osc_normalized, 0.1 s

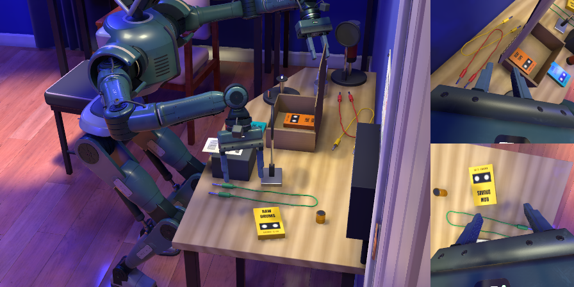R 527 -456 913, 18 -32 -93, -87 -49 0, 80. L 601 169 988, 39 -57 -73, -82 -57 1, 36. Base. Camera 924 -1704 1848, -30 79 -54, 94 33 -4

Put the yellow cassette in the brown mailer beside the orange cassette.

[0.119, -0.063, -0.044, 0.002, -0.003, -0.052, -0.46, 0.000, 0.000, 0.000, 0.000, 0.000, 0.000, 0.35, 0.000, 0.000, 0.000]
